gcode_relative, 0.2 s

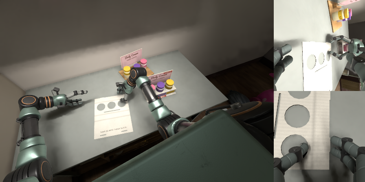R 558 -132 805, 19 46 -87, 97 -20 11, 39, tips 0 -29 145, 12 28 146, -12 28 146. L 607 90 873, 13 -86 -50, -22 -51 83, 99, tips 0 59 145, 12 -58 146, -12 -58 146. Base. Camera 119 -33 1463, 52 -26 -81, -45 -89 0

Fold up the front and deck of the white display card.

T1 G91 G1 X0.4 Y-0.4 Z-6.4 A0.0 B0.0 C0.0 S39.7
